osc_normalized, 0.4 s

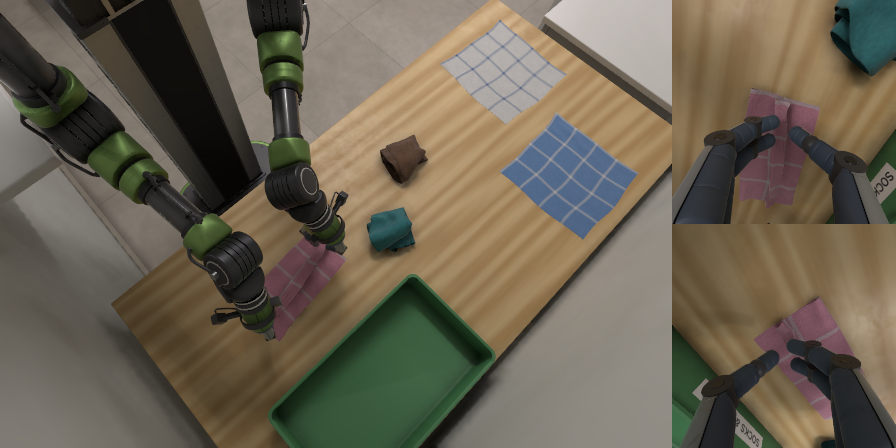R 501 -201 857, 0 0 -100, -92 39 0, 9, tips 0 -14 145, 12 12 147, -12 14 147. L 462 0 857, -3 -1 -100, 98 22 -3, 12, tips 0 14 145, 12 -13 147, -12 -16 146. Base. Camera 675 -167 1750, -24 23 -94, 68 74 1

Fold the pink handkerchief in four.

[-0.111, 0.013, -0.082, 0.003, -0.004, 0.127, 0.98, 0.000, 0.007, 0.000, 0.000, -0.009, 0.000, 0.000, -0.012, 0.000, -0.102, -0.020, -0.079, 0.004, -0.050, -0.035, 0.93, 0.000, -0.009, 0.000, 0.000, 0.009, 0.000, 0.000, 0.021, 0.000, 0.000, 0.000, 0.000]
